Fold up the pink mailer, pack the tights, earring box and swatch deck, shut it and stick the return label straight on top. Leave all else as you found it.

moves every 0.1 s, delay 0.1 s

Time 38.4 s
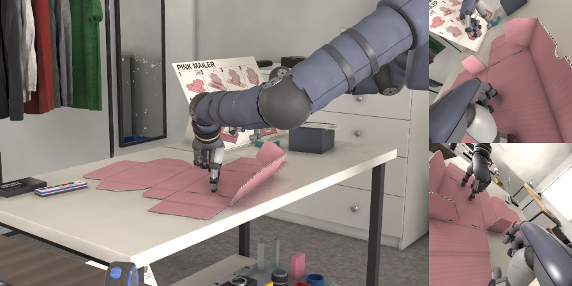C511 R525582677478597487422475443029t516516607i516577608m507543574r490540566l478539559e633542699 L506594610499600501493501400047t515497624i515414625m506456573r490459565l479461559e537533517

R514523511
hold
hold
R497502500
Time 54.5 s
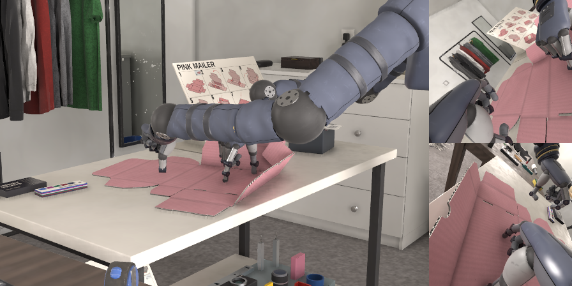C511 R522595630499600500431500428063t515493623i514598624m506543575r490540566l479539559e608545682 L475580606481588543510545411029t516484607i516423608m506456574r491460566l479461559e542538512

Ri502476501 L502511521497500499500
Ri502475501 L504513523
Rt500517501 L506513524
Ri503476500 L508516524499500500500
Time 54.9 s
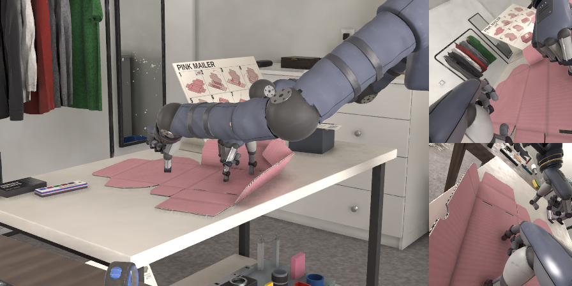C511 R521594630499600500431499428053t515499623i514593625m506543575r490540566l479539559e608545682 L477583614481589541510543410029t516484607i516423608m506456574r491460566l479461559e540538518

Rt500516501i503477500 L507520522
Rt500516501 L505524518
Rt500517501i503478499 L503521512
L500511506
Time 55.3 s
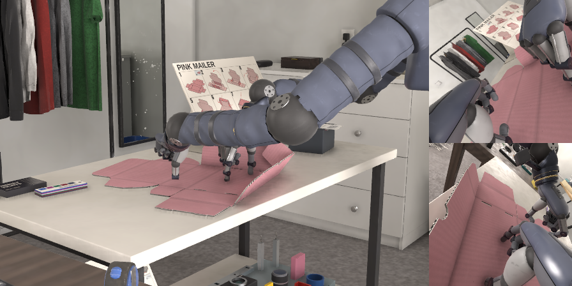C511 R521594630499600500431499428049t515502624i514589626m506543575r490540566l479539559e608545682 L481591623481590540510542410029t516484607i516423608m506456574r491460566l479461559e541542525

L495495495498500500500
Rt500517500i502482499 L490478484495500499500e487479480
L486469474492500498500
Ri502484499 L484470467491500498500
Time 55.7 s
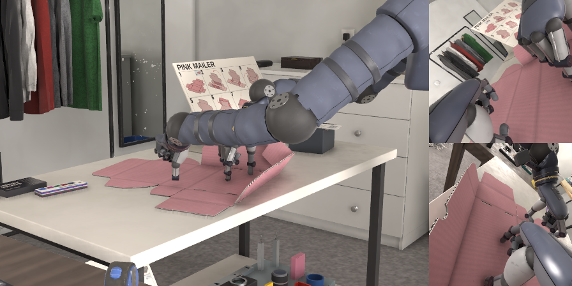C511 R521594630499600500431499428047t515503624i515586625m506543575r490540566l479539559e608545682 L480588621481591537510539409029t516484607i516423608m506456574r491460566l479461559e539539523

Ri502484500 L486479462492500498500
Ri502485500 L491488458494501496500
Ri502486500 L498497455496502495500
Ri502487500 L502503454498502495500
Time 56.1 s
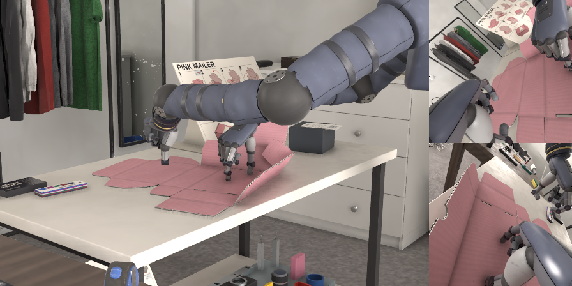C511 R521594630499600500430499428045t515504624i515585625m506543575r490540566l479539559e608545682 L476579607483595527511529405029t516484607i516423608m506456574r491460566l479461559e536530511

L504506453499501494500
Ri502488500 L505507453499501494500e511493471
Ri502489500 L505510455499502495500e512493473
L505515456499501495500
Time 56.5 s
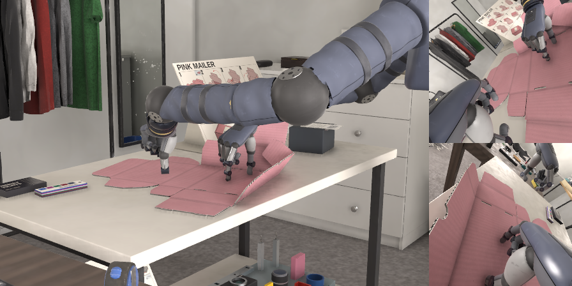C511 R521594630499600500430499428044t515505624i515586625m506543575r490540566l479539559e608545682 L478579586491596525511526404029t516484607i516423608m506456574r491460566l479461559e541527498

Ri502490501 L505523459499501496500
Rt501514500i502490501 L504532464
Ri502491501 L503529475
Rt501513500i501491500 L500516490
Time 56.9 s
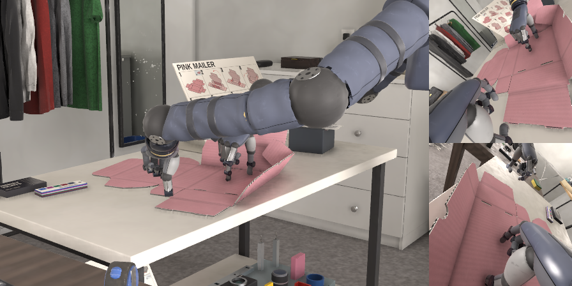C511 R521594630499600500430499428044t515506624i515586626m506543575r490540566l479539559e608545682 L482586567496597524510524404029t516484607i516423608m506456574r491460566l479461559e547528490

Ri501492500
Rt501512500 L498502502
Ri501493500
hold
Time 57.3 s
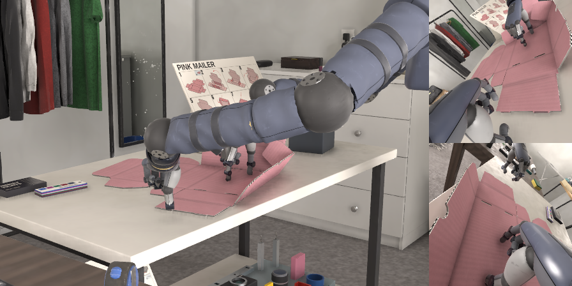C511 R521594631499600500430499428044t515506624i515587626m506543575r490540566l479539559e608545682 L483591562496597524510524404029t516484607i516423608m506456574r491460566l479461559e548529489

Rt501511500i501493501 L497502501
Ri501494501 L496503502
Rt502510500 L495504502500500499500
Rt502509500
Rt503509500i501495500
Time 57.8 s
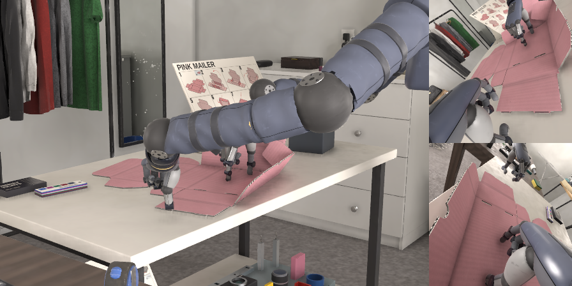C511 R521594631499600500431499428044t515506624i515587626m506543575r490540566l479539559e608545682 L482591563497597524510524404029t516484607i516423608m506456574r491460566l479461559e548529490

Rt503508500i500495500 L497502501
hold
Rt504508501i500496501 L497501504
L492492519500500502500
Rt504508501i500497501 L488483535499499504500
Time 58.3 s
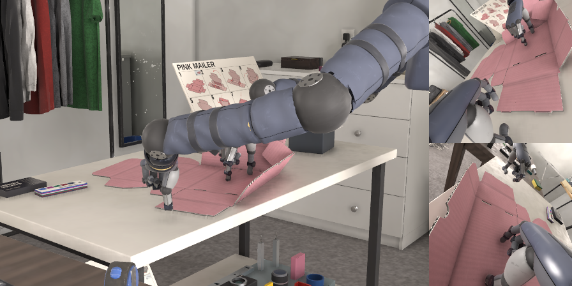C511 R521594631499600500431499428044t515506624i515587625m506543575r490540566l479539559e608545682 L482592563497597524511524404029t516484607i516423608m506456574r491460566l479461559e547530491

L486479543499499504500
Rt504507500i500498500 L485478544499499504500e483494520
Ri500498500 L485479544500499505500e482493522
Rt504506500i501499500 L485481543500500505500
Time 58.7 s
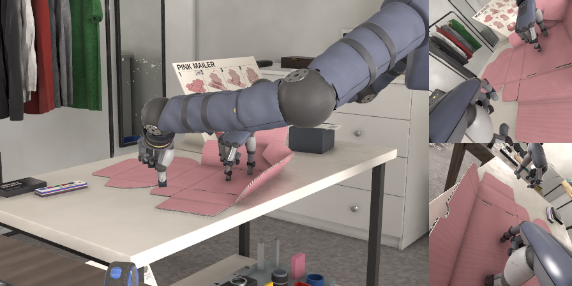C511 R521594631499600500431499428044t515506625i515587626m506543575r490540566l479539559e608545682 L477583579491597523510524403029t516484607i516423608m506456574r491460566l479461559e541528498

Ri500499500 L487494539500500504500
Rt503506501 L490509532499499503500
Rt503505501i500500501 L494525520
L496534508500500501500
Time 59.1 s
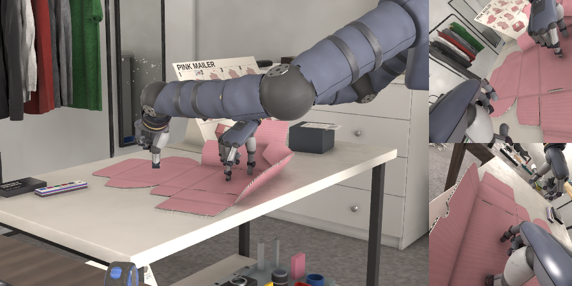C511 R521594631499600500431500428044t515507624i515588625m506543575r490540566l479539559e608545682 L472579596484596522509524403029t516484607i516423608m506456574r491460566l479461559e536528509

Rt503504500 L498539502
Ri500501500 L499538502
Rt503503500 L499531503
L499522503
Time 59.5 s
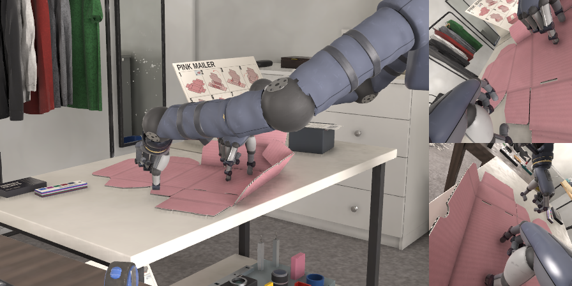C511 R521594631499600500431499428044t515506624i515587626m506543575r490540566l479539559e608545682 L472591598484596522509524403029t516484607i516423608m506456574r491460566l479461559e538535516

Ri499502500 L499512503
L500507505
Rt504502501i500502500 L502507510
Rt504502501 L504507514
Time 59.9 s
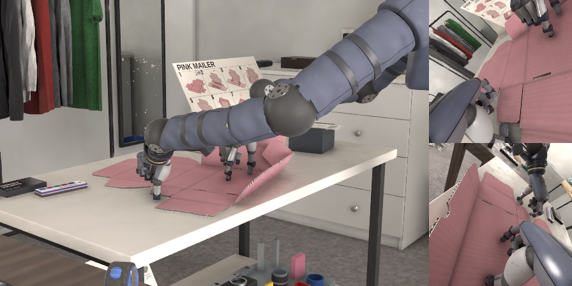C511 R522594631499600500431499428044t515507624i515588626m506543575r490540566l479539559e608545682 L472598599483596522509524403029t515483607i516423608m506456574r491460566l479461559e538537519

Ri500503500 L504507512t502500500
Rt503502501 L503507510
Ri501505500 L502504510503501499500t505498500
R504521504t504502500 L502502509505501499500
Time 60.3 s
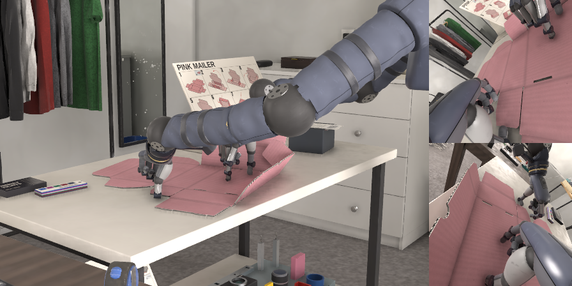C511 R521594630499600501431500428044t515506625i514587625m506543575r490540566l479539559e608545682 L473597601483596521509523403031t513486607i516423608m506456574r491460566l479461559e538537519

Ri501506500 L502500508506500499500t506497499
R504521503t503501500i501506500 L502500508506500500500t507496499e503503497
L503499508507500500500t507495498
R504521502i501506500 L503497507507500499500
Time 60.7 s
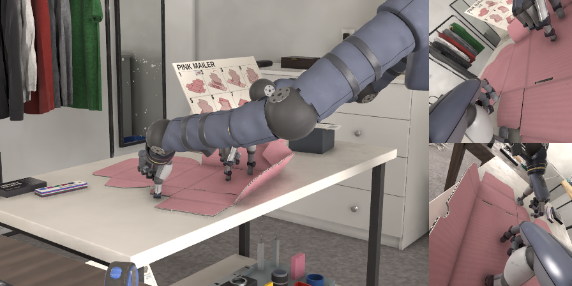C511 R521594631499600501431499428044t516506624i515587625m506543575r490540566l479539559e608545683 L473597601482595527508529405032t513486608i516423608m506456574r491460566l479461559e539538518

Rt502500501i500507500 L503496507507500499500t508494497
R504521502 L503495508507500499500
Ri500508499 L504495509507500499500t508495497
Rt503500500i501509499 L504496509506500499500t508495497
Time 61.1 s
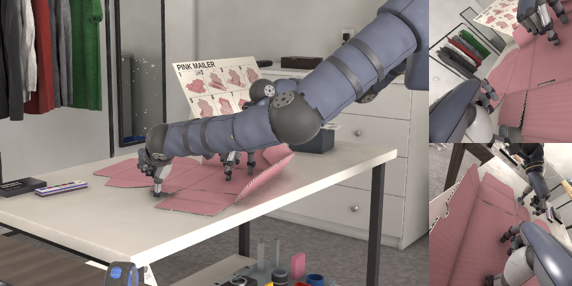C511 R521594631499600500431499428044t516505625i515587626m506543575r490540566l479539559e608545683 L473595601482592535508537407030t514485608i516423608m506456574r491460566l479461559e541540516

Ri501510499 L504495510505500499500
Ri500511500 L505495511504500499500t509497498
L506495512503500499500
Ri500512499 L506496513t509500499
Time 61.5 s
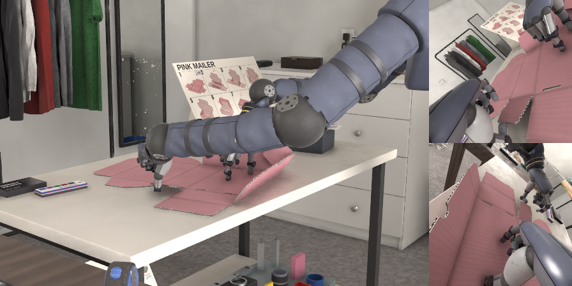C511 R521594631499600501431500428045t516505624i515586625m506543575r490540566l479539559e608545683 L473590601481589542508544410026t515481606i516423608m506456574r491460566l479461559e542541515

Ri501513499 L507497514
L507497515t509502500
Ri501513498 L508497517t509503500
Rt502499500i501514498 L509498519t508504500
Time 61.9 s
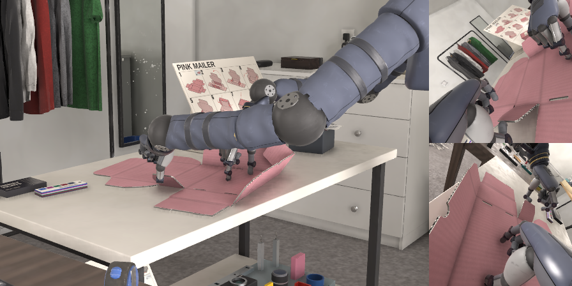C511 R522594631498600500431499428044t516506624i515587626m506543575r490540566l479539559e609545683 L474586603480588543508545411025t516480605i516423608m506456574r491460566l479461559e542539514

L510499520
Ri500496501 L510500520t507505500
Ri500494501 L511502520t507506501
Ri500492501 L510505519t506507501
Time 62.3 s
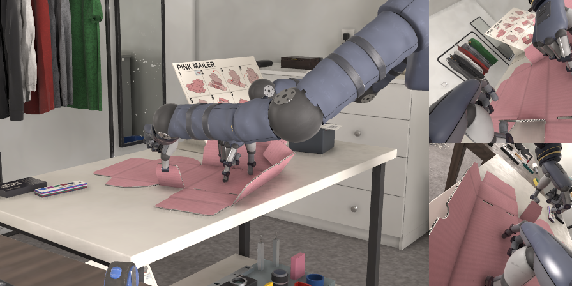C511 R521594630500600502431501428052t515504624i515598624m506543575r490540566l479539559e608545682 L476580609481588543508545411025t518480605i516423608m506456574r491460566l479461559e540538514

Rt503502501i500490501 L509510520499501499500t506508501
Ri500489502 L507516522498500499500t505509501
Ri500487502 L507519524498500499500t502508500e498503515
Rt503504501i500487502 L506512524499500500500t499504499
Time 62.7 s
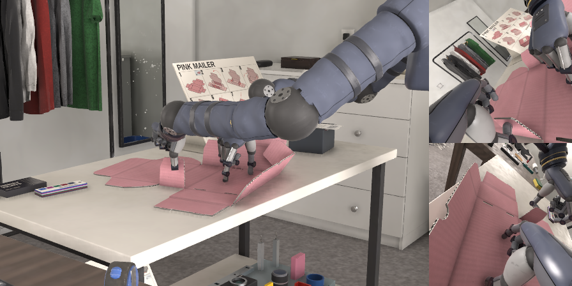C511 R521594630500600501431501428052t515502624i515597624m506543575r490540566l479539559e608545682 L480582617482589541508543410031t523486607i516423608m506456574r491460566l479461559e540538518

Rt503505501i500486501 L508513523t497502499
Ri500484501 L508516522t497500499
Rt504506501i501483501 L507521520
Ri501482501 L505523516t497499498
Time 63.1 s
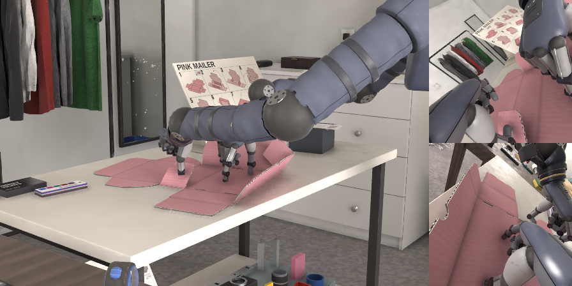C511 R521594630499600501431500428052t515502624i515595625m506543575r490540566l479539559e608545682 L484588626482590541508543410033t520488608i516423608m506456574r491460566l479461559e540540525

Rt504507501i501482501 L502516509t497498498
Rt504508501i501481501 L499504502499500500500t497498498
L493488490496500500500t498499499
Rt504509501i502481500 L486472479493500499500t498500499
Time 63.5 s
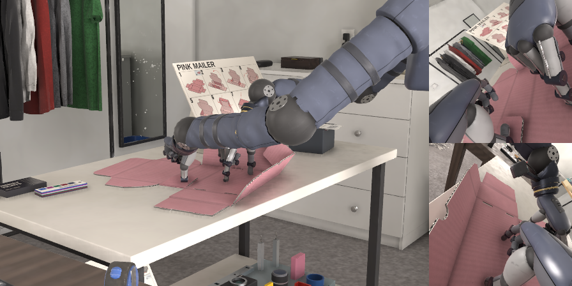C511 R521594630499600501431500428051t515502624i514593625m506543575r490540566l479539559e608545682 L485593630482590540508542410030t517485607i516423608m506456574r491460566l479461559e541543529

L483468470492500499500
Rt503510501i501481500 L484474465492500498500e487472474
Ri501482500 L489483460493500497500t501500500
Rt503510500 L494491457494501496500
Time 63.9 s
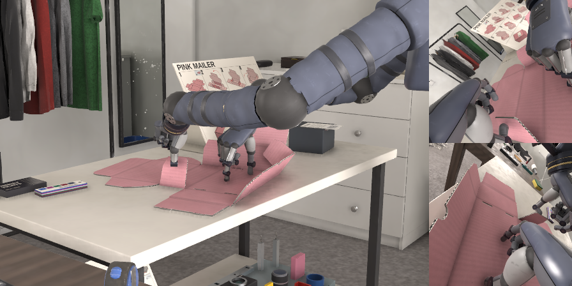C511 R521594630499600501431500428049t516502624i515590625m506543575r490540566l479539559e608545682 L480581618483594530509532406029t515483607i516423608m506456574r491460566l479461559e535532519

Rt504511500 L500500454496501495500
L503505453498501494500
Rt504512501 L504507453499502494500
Ri502483501 L504508454500502494500
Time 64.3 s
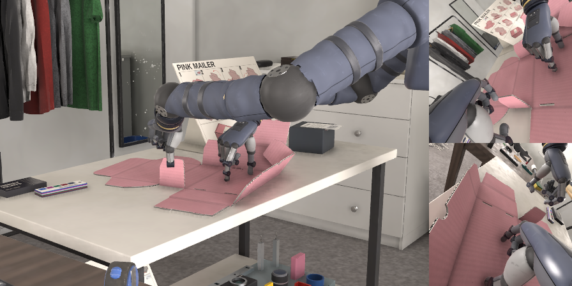C511 R521594630499600500431499428049t515502624i514589625m506543575r490540566l479539559e608545682 L480579597489596525509526404029t516483607i516423608m506456574r491460566l479461559e537528505

Rt504513501 L504512455499501495500
L505518457499501496500
Rt504513501 L504527462e512502483
L503533468
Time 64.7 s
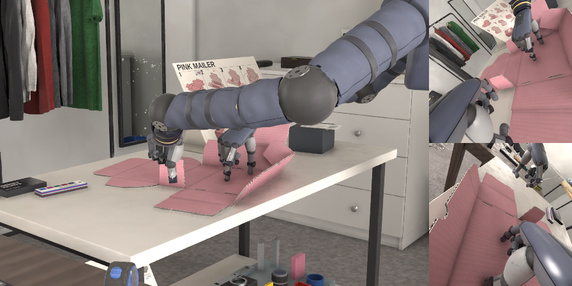C511 R521594630499600500431499428048t516503624i515589626m506543575r490540566l479539559e608545682 L484583577496597524509525403029t516483607i516423608m506456574r491460566l479461559e544527494

Rt504514501 L502523482
L500509495
Rt504514500 L498502501499500499500
Rt504514500 L498502502
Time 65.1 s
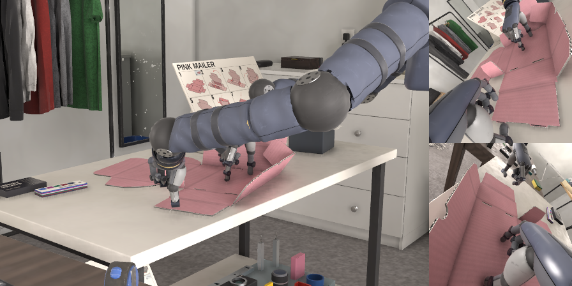C511 R521594630499600500431499428048t516503625i515589626m506543575r490540566l479539559e608545682 L485592568497597524509525404029t516483607i516423608m506456574r491460566l479461559e547529490

Ri502484499
Rt504515500 L497503502
L496508503500501500500
L495514505500502500500
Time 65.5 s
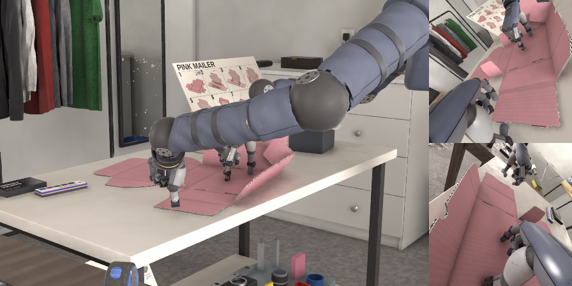C511 R521594630499600500431499428047t516503624i515588625m506543575r490540566l479539559e608545682 L485592568497597524509524403029t516483607i516423608m506456574r491460566l479461559e547529491

L497517505
L498516504
L500511504
Rt504515500 L501506505
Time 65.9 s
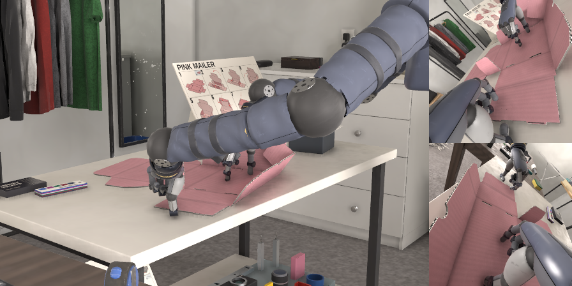C511 R521594630499600501431500428047t516503624i515588625m506543575r490540566l479539559e608545682 L484597570498597524507524403029t516483607i516423608m506456574r491460566l479461559e546532495

Rt504515500i502486501 L503506510
Ri501486501 L504506513
L504506510
L503506508t502500500
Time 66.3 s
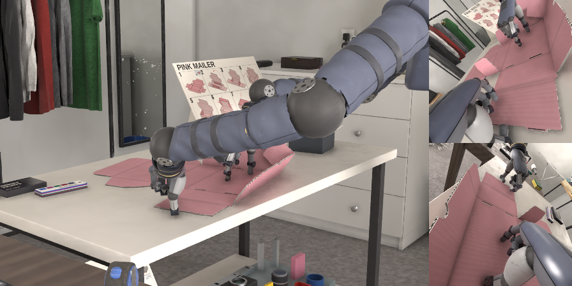C511 R521594630499600501431499428046t516504624i515588625m506543575r490540566l479539559e608545682 L485597572497597523507523403030t514484607i516423608m506456574r491460566l479461559e546532495

Ri502488500 L502503507503500499500t503499500
L501500507505500499500t504499500
R505521504i502489500 L501498506506500499500t505498500
L501497506505500499500t505497499
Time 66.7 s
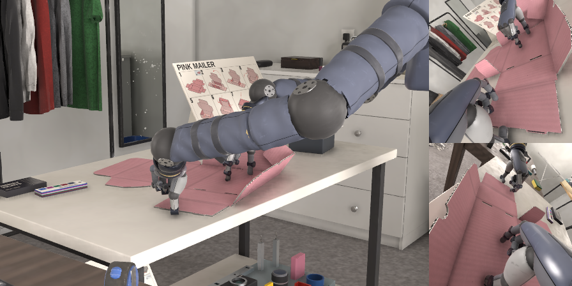C511 R521594630499600500431499428046t516504624i515587626m506543575r490540566l479539559e608545682 L485597572497597526507526404031t513486608i516423608m506456574r491460566l479461559e547533495

R505521503i501490500 L502495506t505496498
L503493507t505495498
L503492509499500499500t506495497
Ri501491501 L503492511497500499500
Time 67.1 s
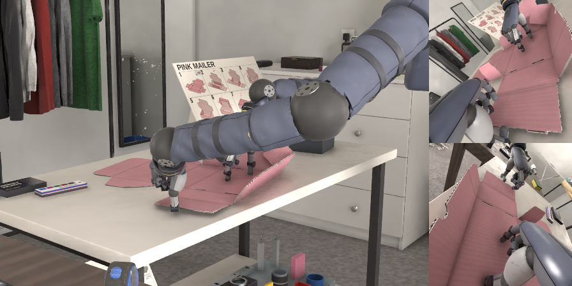C511 R521594630499600500431499428046t516505624i515587625m506543575r490540566l479539559e608545682 L485594572497596529507530405031t514486608i516423608m506456574r491460566l479461559e547533493

L504492513495500498500t506495497e493488499
L505491516492500498500t506496498
Ri502492501 L506491519489500498500t506496498
Rt504513500i502493500 L508493521488500498500t506497498
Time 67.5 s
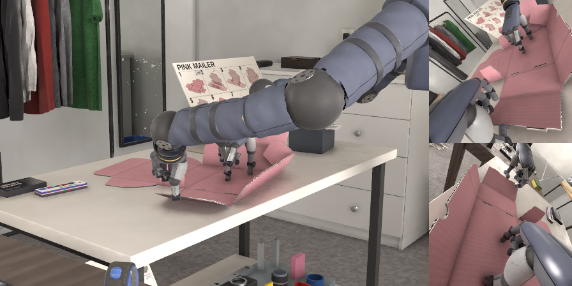C511 R521594630498600500431499428045t516505624i515587626m506543575r490540566l479539559e608545682 L486589573497598521507521403029t515483607i516423608m506456574r491460566l479461559e544527493

Rt503512500 L509495522486500498500
Ri502493500 L509498523485500497500
L509501523485500497500t505499499
Ri501493501 L508503519487499498500
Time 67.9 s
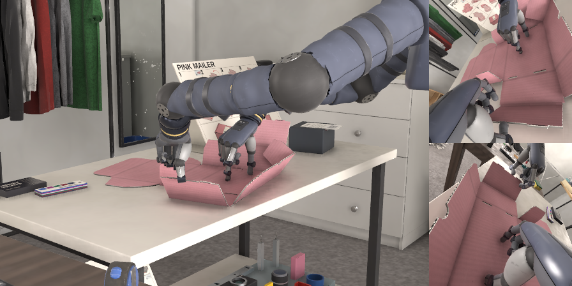C511 R521594630499600501431500428044t516506624i515588625m506543575r490540566l479539559e608545682 L488584578499600501507501400026t518481606i516423608m506456574r491460566l479461559e538522497

Rt503510501 L500505502497499500500t502502500
Ri501493501 L492507484508500500500t501503501
Rt502508501 L488512475513500500500t500504501
L487515477514499501500t499503501
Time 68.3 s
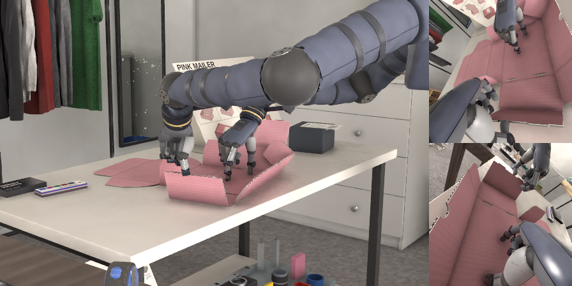C511 R521594631499600501431500428044t517507625i515589626m506543575r490540566l479539559e608545682 L489583579500600495507495400026t520481606i516423608m506456574r491460566l479461559e537521498

Rt502507500 L487517479513499501500t497502501
L488517482512500501500t497501500
L492512489507500501500
Rt502506500i501494500 L496506497502500500500
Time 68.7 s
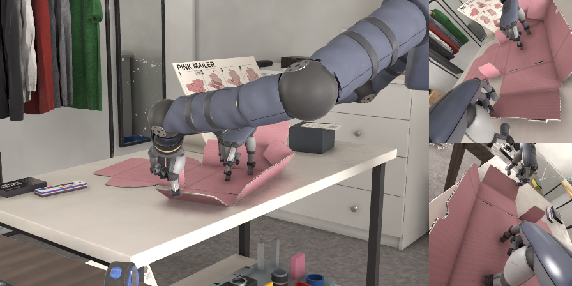C511 R521594631499600501431500428044t517507625i515588626m506543575r490540566l479539559e608545682 L484589570498599515507515401029t517484607i516423608m506456574r491460566l479461559e543526493

Lt499500500
Rt502506500i501495500
L498498501
Rt502505501 L498481501e498488493
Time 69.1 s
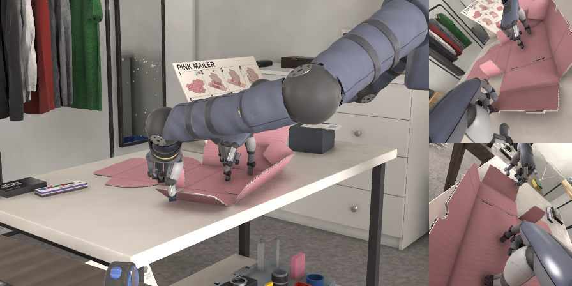C511 R521594630499600501431500428045t517506624i515588625m506543575r490540566l479539559e608545682 L484590569498599517507517402029t516484607i516423608m506456574r491460566l479461559e544526493

Ri501496501 L497463503t499502501i499498501e496481490
L497458512499504501500e492483498
Rt502505500 L496464524498508502500t500502501e486489512
Ri501497501 L494476536496512503500e481495526
